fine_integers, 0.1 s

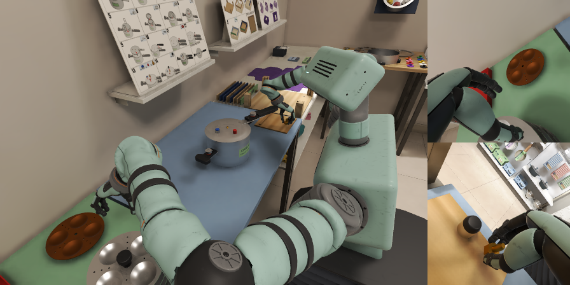R 369 -531 39, 0 0 -100, -100 -10 0, 15, tips 13 26 105, 21 53 106, 5 54 105. L 542 383 217, 0 0 -100, -91 -41 0, 59, tips 12 -4 104, 18 -75 105, 3 -76 105. Base. Camera 113 611 685, 44 -70 -56, -87 -49 -5
36914,-53077,3939,-23254,21099,68,1460,1272,2641,10462,2100,5302,10571,493,5421,10524,54224,38324,21745,-26399,16993,25,5922,1250,-371,10408,1795,-7546,10526,329,-7561,10500,0,0,0

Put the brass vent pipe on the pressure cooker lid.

36943,-53043,5875,-23262,21109,88,39,1427,3909,10103,1943,4560,10363,486,4829,10320,54217,38338,21741,-26408,16998,27,5934,1241,-342,10406,1794,-7565,10525,332,-7579,10502,-7,3,1
